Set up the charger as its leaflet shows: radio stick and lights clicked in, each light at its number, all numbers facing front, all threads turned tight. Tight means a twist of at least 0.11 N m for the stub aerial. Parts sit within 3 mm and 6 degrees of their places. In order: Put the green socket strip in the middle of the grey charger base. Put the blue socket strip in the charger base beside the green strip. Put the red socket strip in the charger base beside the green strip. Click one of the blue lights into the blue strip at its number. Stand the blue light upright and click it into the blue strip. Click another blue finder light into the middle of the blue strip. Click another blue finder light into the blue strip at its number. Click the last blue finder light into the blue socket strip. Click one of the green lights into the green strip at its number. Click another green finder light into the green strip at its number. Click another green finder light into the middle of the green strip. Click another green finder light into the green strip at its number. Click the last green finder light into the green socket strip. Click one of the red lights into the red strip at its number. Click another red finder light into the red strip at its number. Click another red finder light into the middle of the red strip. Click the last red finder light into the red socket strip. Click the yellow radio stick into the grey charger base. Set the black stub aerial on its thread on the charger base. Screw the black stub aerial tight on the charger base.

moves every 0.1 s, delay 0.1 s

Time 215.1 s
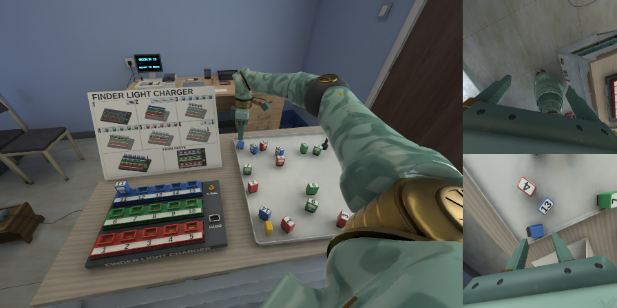C539 R510601404498600500484500401045e552536345 L379561216499600499546501589110e392517146 E456539

R495498509504517516500
R495499509504513512500
R496500506502507507500
hold
hold
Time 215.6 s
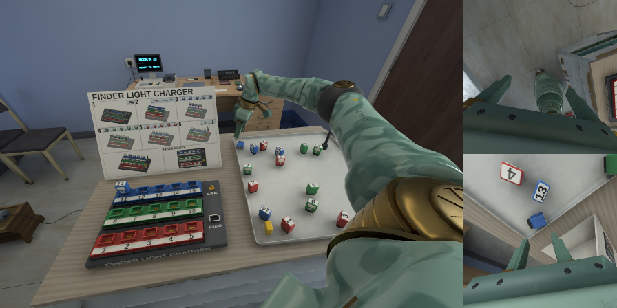C539 R508601408479597508462499407044e560539344 L379561216499600499546501589110e392517146 E456539

hold
hold
R500499498501484500500
R500499497501468500503
R501499497501458499500
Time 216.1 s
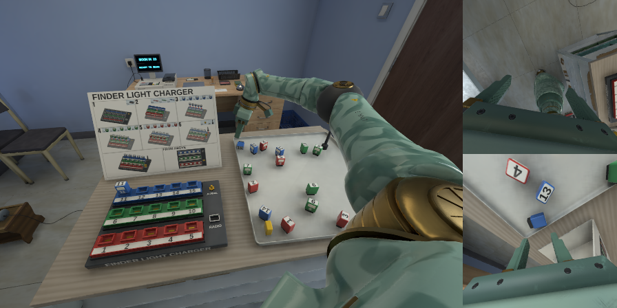C539 R508601407477597505478500402044e560539344 L379561216499600499546501589110e392517146 E456539

R501499497501454499503
R501499496501452500500
R501499496501452500500
R502500497501457500500
R502500497501462499500
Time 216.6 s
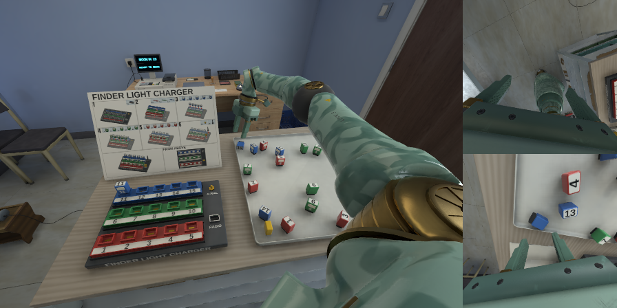C539 R508600406481597486559500420048e546540345 L379561216499600499546501589110e392517146 E456539

R503500496501465499500e456509496
R502500495501471500503e470507496
R500499497501483500500e487502497
hold
R501499499500499500500
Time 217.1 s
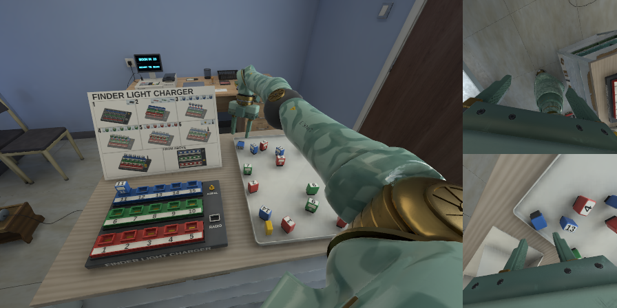C539 R509600404490597480590500457051e530543344 L379561216499600499546501589110e392517146 E456539

hold
hold
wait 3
R507500501502487499497
R514500502505472499500
R517500502507463499500
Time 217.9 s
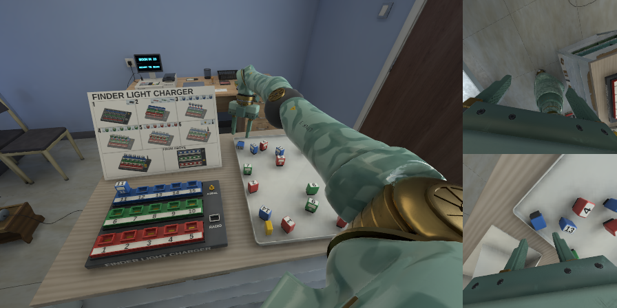C539 R510600404492598480593500464048e531542344 L379561216499600499546501589110e392517146 E456539

R517499502508459500500e534485503
R512500502508457501500e530489501
R504500500508457501500e526490500
R495501498507458502500e520492499
R488499497506460504500
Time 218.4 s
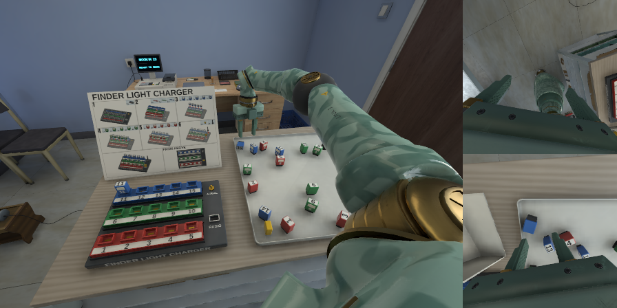C539 R517601405503600492592500540048e547535345 L379561216500600499546501589110e392517146 E456539

R485500496504469504500
R486499497503479503500
R491500498502489501500
hold
R500499499
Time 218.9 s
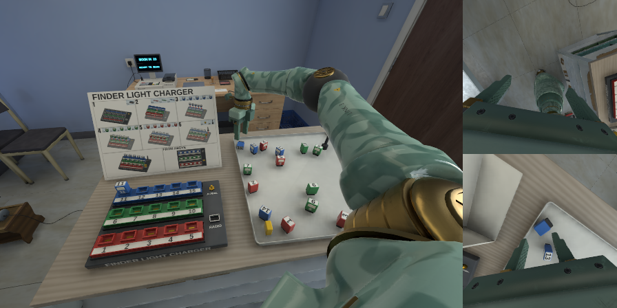C539 R510601404501600500560500580048e551533345 L379561216499600499546501589110e392517146 E456539

hold
R501500500500503501507
R503505502499517501500
R506511503499533500508
R506513504499542500500
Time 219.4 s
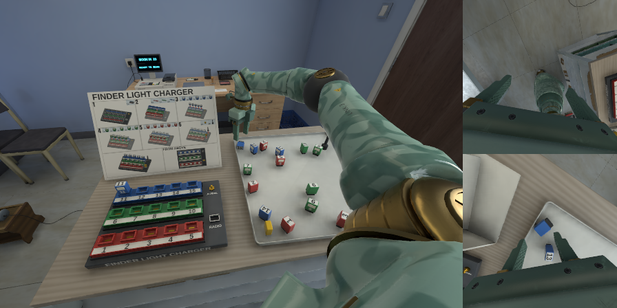C539 R511602404500600500569500573055e551534345 L379561216499600499546501589110e392517146 E456539

R506514504500544500500
R504516502500540500500
R503517502500532500500
R502516501500518500500
R501513500500506500500
